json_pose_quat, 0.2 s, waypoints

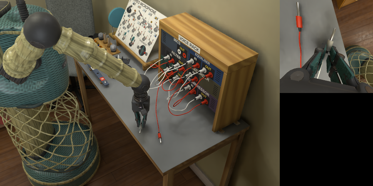R 673 -272 841, 0 -2 -100, -100 -4 0, 13. Camera 834 -1209 1827, -13 75 -65, 99 15 -3
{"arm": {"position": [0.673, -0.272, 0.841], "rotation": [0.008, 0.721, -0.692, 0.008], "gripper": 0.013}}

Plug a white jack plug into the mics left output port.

{"arm": {"position": [0.666, -0.260, 0.892], "rotation": [0.009, 0.769, -0.639, 0.007], "gripper": 0.000}}
